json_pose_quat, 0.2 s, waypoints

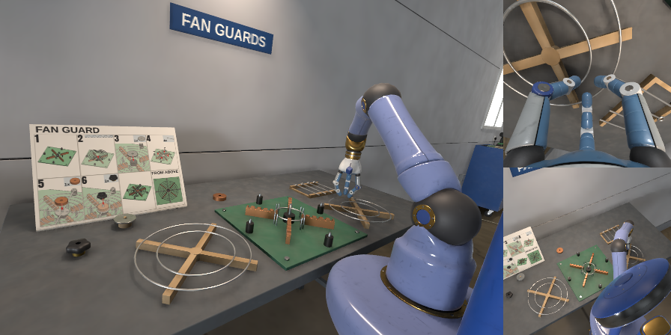R 488 -343 62, -1 1 -100, 100 0 -1, 24, tips 0 -20 147, 18 11 147, -18 10 147. Base. Camera -86 601 395, 77 -59 -25, -58 -81 10
{"arm": {"position": [0.488, -0.343, 0.062], "rotation": [0.005, -0.707, -0.708, 0.000], "gripper": 0.024, "thumb": [0.000, -0.020, 0.147], "index": [0.018, 0.011, 0.147], "middle": [-0.018, 0.010, 0.147]}, "base": [0.000, 0.000, 0.000]}

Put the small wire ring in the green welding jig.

{"arm": {"position": [0.488, -0.343, 0.056], "gripper": 0.025}}
